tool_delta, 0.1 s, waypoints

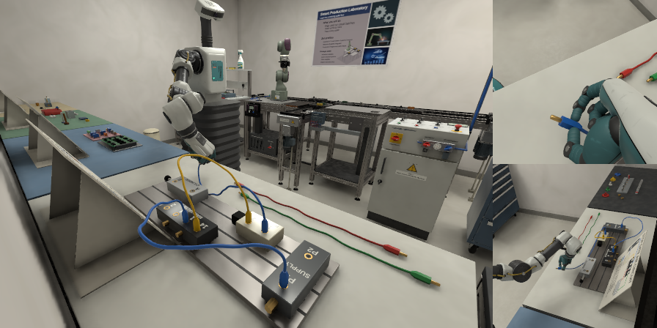R -171 325 810, -27 89 38, 94 32 -8, 2, tips 17 34 106, 21 57 108, 6 46 62, -10 43 55, -22 42 50. Base. Camera 385, 0 38 92, 100 0 0

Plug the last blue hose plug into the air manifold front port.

R501494493505503509498t502512493i499488492m500500500r501500500l501500501 B500500500
